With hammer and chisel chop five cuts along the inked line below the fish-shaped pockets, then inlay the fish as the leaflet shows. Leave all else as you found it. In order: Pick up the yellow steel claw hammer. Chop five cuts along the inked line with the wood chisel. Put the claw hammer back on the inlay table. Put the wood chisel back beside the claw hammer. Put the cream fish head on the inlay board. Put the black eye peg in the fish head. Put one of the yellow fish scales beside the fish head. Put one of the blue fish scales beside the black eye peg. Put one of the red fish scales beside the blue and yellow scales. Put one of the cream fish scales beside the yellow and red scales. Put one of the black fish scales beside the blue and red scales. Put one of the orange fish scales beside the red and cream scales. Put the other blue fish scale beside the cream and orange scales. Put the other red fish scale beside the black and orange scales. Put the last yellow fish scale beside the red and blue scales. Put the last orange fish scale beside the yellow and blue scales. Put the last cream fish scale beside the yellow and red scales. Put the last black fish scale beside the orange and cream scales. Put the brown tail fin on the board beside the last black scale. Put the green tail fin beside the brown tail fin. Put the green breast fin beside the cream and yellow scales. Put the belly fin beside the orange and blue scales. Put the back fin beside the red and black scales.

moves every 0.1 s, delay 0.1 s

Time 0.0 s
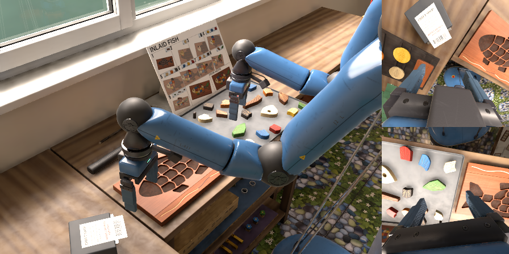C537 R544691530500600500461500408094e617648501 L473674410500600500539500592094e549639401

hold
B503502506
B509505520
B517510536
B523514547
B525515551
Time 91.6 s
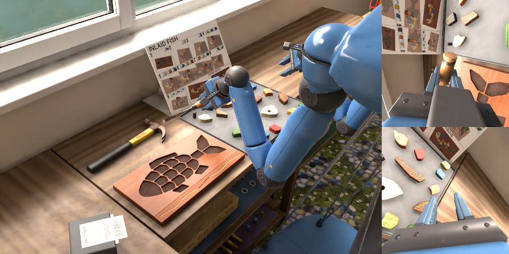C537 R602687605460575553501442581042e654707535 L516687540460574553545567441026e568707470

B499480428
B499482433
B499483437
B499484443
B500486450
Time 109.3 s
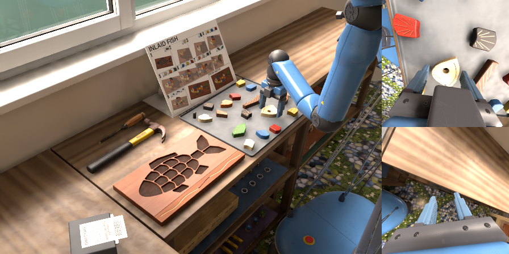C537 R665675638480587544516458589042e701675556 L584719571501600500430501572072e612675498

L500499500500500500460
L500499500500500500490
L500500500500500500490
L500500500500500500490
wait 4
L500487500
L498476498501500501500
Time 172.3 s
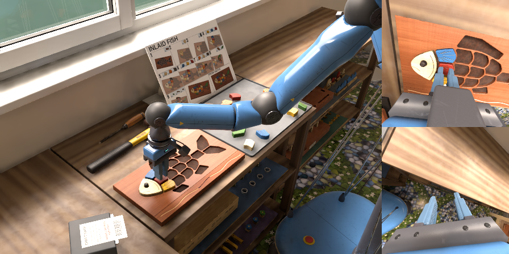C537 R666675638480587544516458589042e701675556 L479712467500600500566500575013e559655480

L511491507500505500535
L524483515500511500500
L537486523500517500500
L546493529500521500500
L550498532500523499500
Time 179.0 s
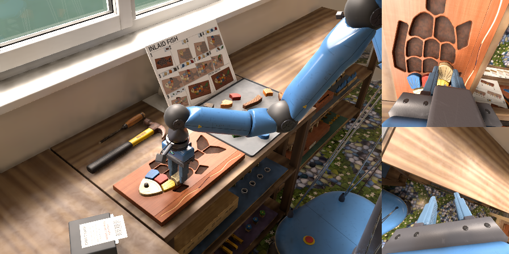C537 R665675638480587544516458589042e701675556 L493715469501600500574499433033e571663482

L500505500
hold
hold
L500501500501500500515
hold
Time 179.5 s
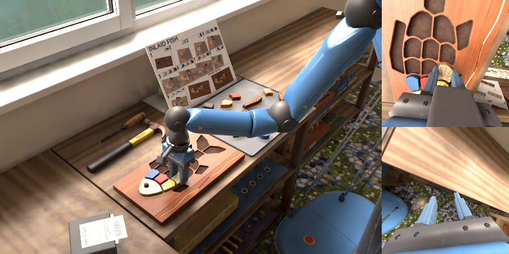C537 R666675638480587544516458589042e701675556 L493717468501600500574499433033e571664482

hold
hold
hold
L500501500500500500500
L500496500
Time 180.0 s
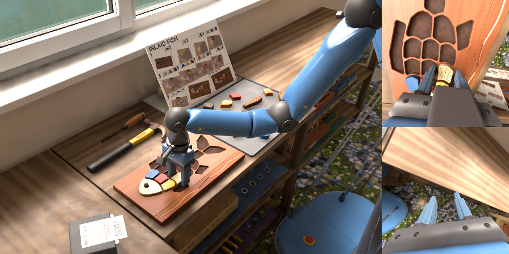C537 R665675638480587544516458589042e701675556 L493717469501600500574500433048e571664482

L500488500
L503481505500498500500
L510478515500494500500
L519481527500488500500
L527488539500483500500
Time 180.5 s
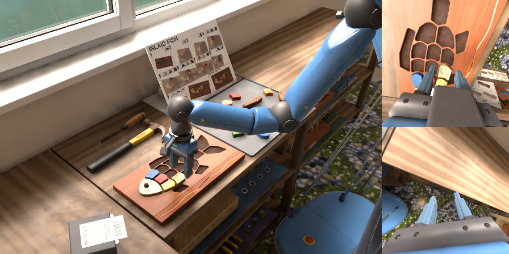C537 R665675638480587544516458589042e701675556 L496709473500600500579500438048e573665483

L532495547500480500500
L534499549500479499500
L534500549500479500500
L533500549501479501500
L533501549501478501500
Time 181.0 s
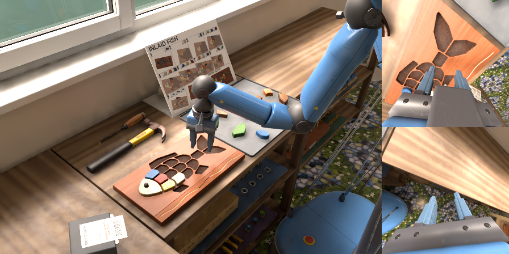C537 R666675638481587544516458589042e701675556 L514707499499600500596500472048e588671491

L534501549501478501500
L534500549502479501500
L533500549502479500500
L533500549502479500500
L534500549502479499500
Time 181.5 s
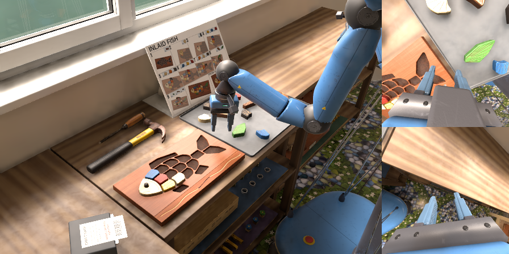C537 R666675638480587544516458589042e701675556 L532707526497600501599503512048e602674495

L534501549502478499500
L534501549502478499500
L534501549501479498500
L534503549500479497500
L530509543499481498500
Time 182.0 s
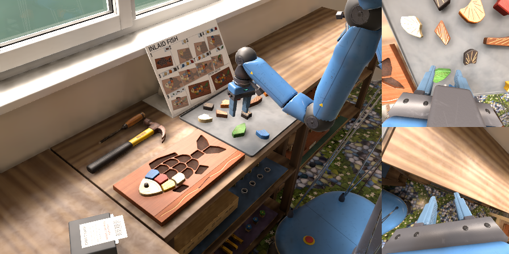C537 R666675638480587544516458589042e701675556 L550707553498600501586501551048e605674498

L522517532499486498500
L514517520500492499500
L506509509501496499500
hold
hold
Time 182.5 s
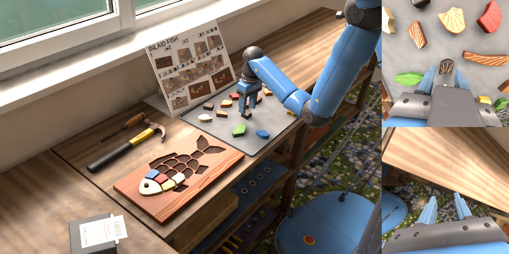C537 R666675638480587544516458589042e701675556 L559713565500600500575500566048e605674503

hold
L500506502500501500500
L500512503
L500512502
L500510500
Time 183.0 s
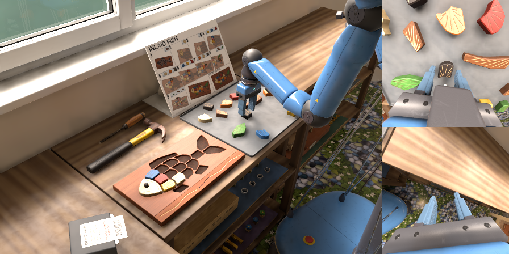C537 R666675638480587544516458589042e701675556 L558717566500600500576500565048e605674503

hold
L500501500
L500500500
hold
L500500500500500500460
L500499500500500501460
L500499500500500501460
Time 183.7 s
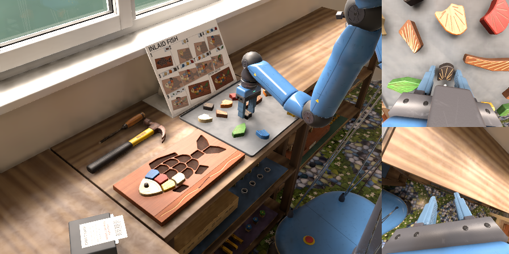C537 R666675638480587544516458589042e701675556 L558719566500600500576500565048e605674503

hold
L500500500500500500463
hold
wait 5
L500488500
L498476498500501500500
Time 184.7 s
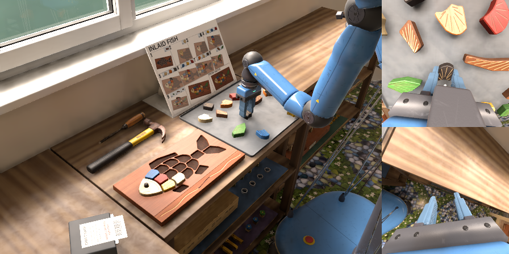C537 R666675638480587544516458589042e701675556 L558718566500600500576500565033e605674503

L490473490501506500500
L479477479501511501500
L467485466501516501500
L459493457500520501500
L456498453499522501500
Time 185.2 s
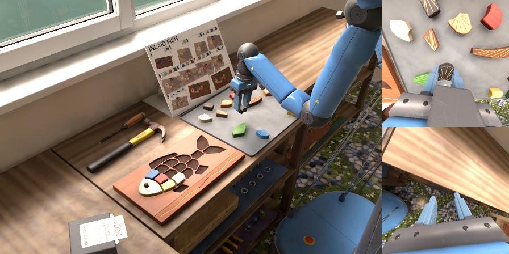C537 R666675638480587544516458589042e701675556 L550707557499600502585500552033e603674502

L455499453499523501500
L455500453498523501500
L455500453498523501500
L455500453498523500500
L454500452498523500500
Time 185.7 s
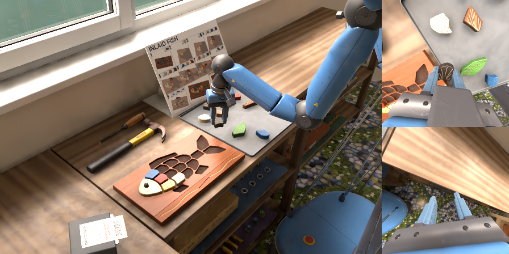C537 R666675638480587544516458589042e701675556 L525706531499600502599501512033e595672498

L454500452499522500500
L455500453500522500500
L455500453500523501500
L454500453499523501500
L454500453499523501500
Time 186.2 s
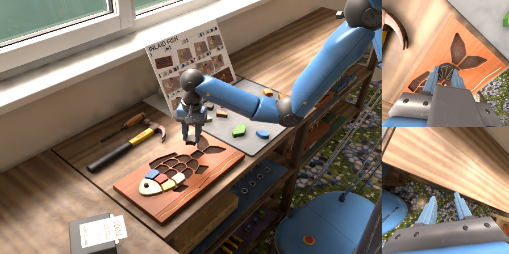C537 R665675638480587544516458589042e701675556 L501706504500600501595500469033e578667494

L456502455499522501500
L463510462500519501500
L472516472500514501500
L485511485499508501500
L495503495
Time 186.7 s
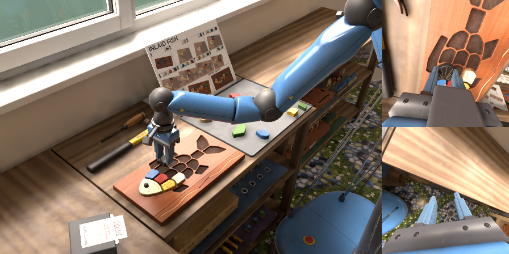C537 R665675638480587544516458589042e701675556 L480711482501600501577500436033e559656486

L500500501500500501500
hold
L500501501
L499505501
L499508502500499500500
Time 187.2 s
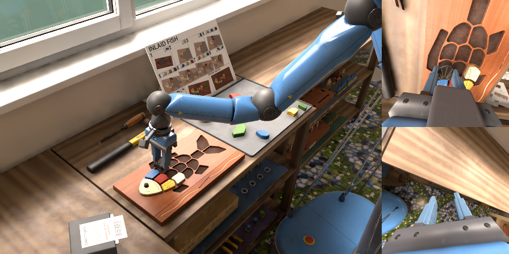C537 R666675638480587544516458589042e701675556 L479711481500600501576501435033e559656486

L500508502
L500508501
L500507500
L500507500
hold
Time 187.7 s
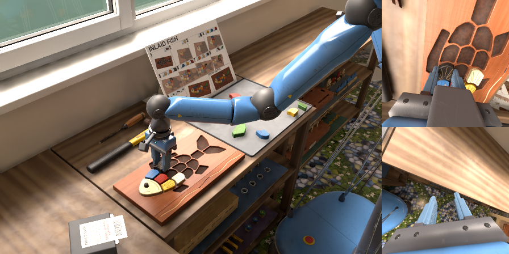C537 R666675638480587544516458589042e701675556 L479715482499600501576501435033e558655486

L500504501
hold
hold
L500501501500500500515
hold
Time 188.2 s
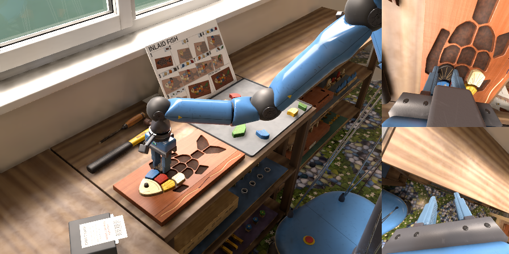C537 R666675638480587544516458589042e701675556 L479716481500600500576501435033e559655486

hold
hold
hold
hold
L500498499
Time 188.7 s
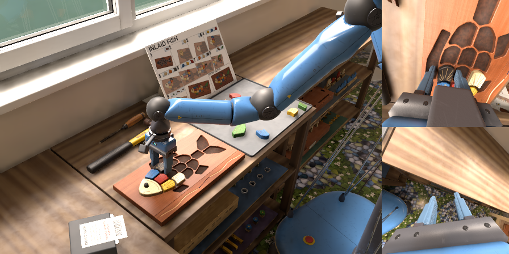C537 R665675638480587544516458589042e701675556 L479717482500600500576500435048e558655486

L500492499
L502485502
L509480511500498500500
L518478521500496500500
L529484533500493500500
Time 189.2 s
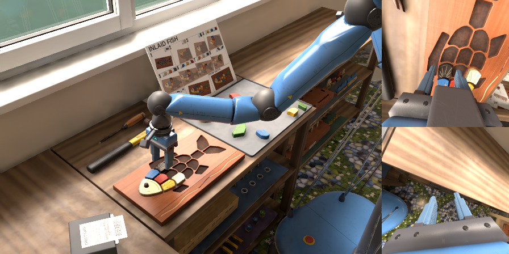C537 R665675638480587544516458589042e701675556 L480711484500600500577500436048e560657487

L538493543500491500500
L542498547500490499500
L542500547501490499500
L542501547501490499500
L542501548500490499500
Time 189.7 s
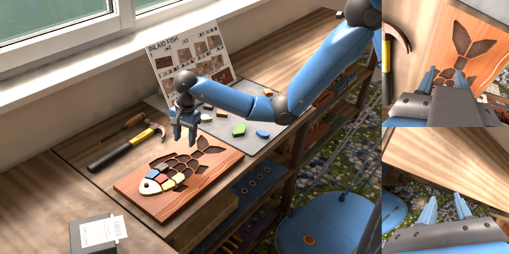C537 R666675638481587544516458589042e701675556 L500707506499600500586501450048e577667495

L542500548500490499500
L542500548500490500500
L542500548500490500500
L542500547501490499500
L542501547501490499500
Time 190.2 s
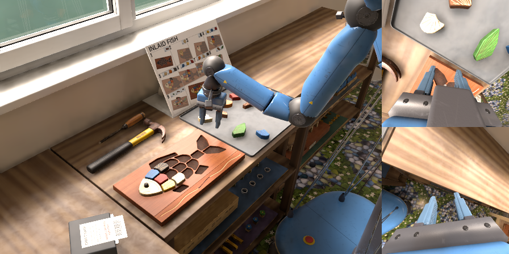C537 R666675638480587544516458589042e701675556 L522707533499600499594501467048e592671500

L542501548501490500500
L542500548501490500500
L542500548501490499500
L542500548500490499500
L542500548500490499500
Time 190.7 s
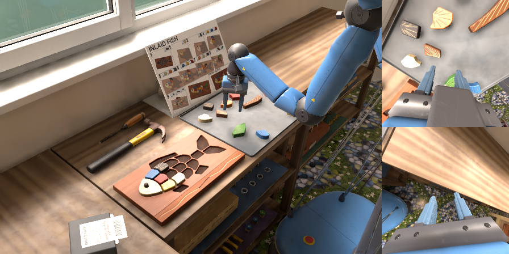C537 R666675638480587544516458589042e701675556 L545707559499600500599501486048e600672505

L542500548500490499500
L542500548501490499500
L542500548501490499500
L542500548501490500500
L542501548500490500500
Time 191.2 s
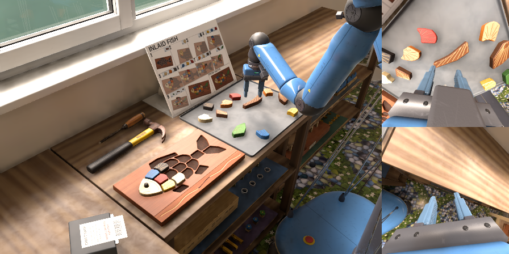C537 R666675638480587544516458589042e701675556 L568707585500600500600500505048e602670516

L540504547500490499500
L533513538501492499500
L524520527501495500500
L513514515501497500500
hold
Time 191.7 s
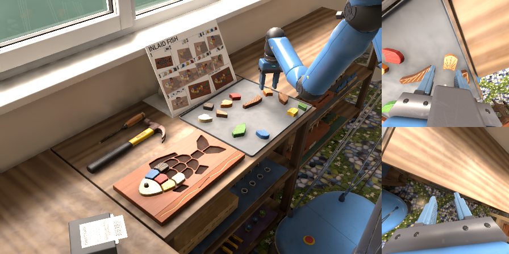C537 R666675638480587544516458589042e701675556 L587712607500600499598501520048e605665530

hold
hold
L499505502500501499500
L499511504
L500511503500501500500
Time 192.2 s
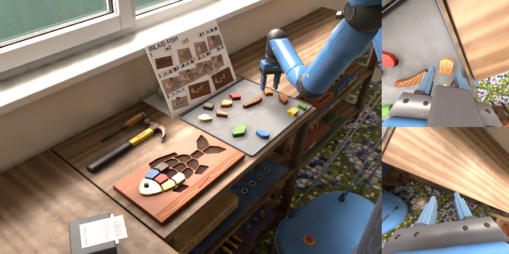C537 R666675638480587544516458589042e701675556 L587714609500600500598500521048e605664531

L500508501
L500504500
hold
hold
L500500500501500500460
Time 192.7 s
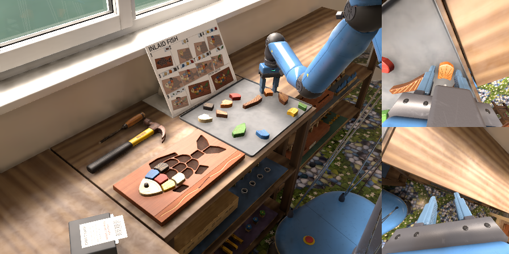C537 R666675638480587544516458589042e701675556 L587718609500600500598500520048e605664532

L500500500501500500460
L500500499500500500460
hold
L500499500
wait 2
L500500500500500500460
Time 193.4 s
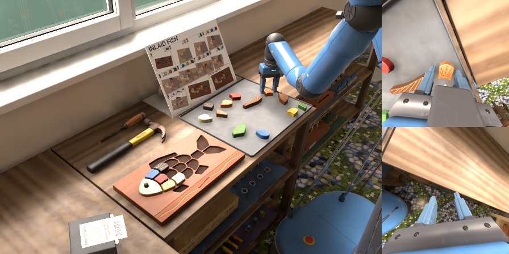C537 R666675638480587544516458589042e701675556 L587718609500600500598500520042e605664531

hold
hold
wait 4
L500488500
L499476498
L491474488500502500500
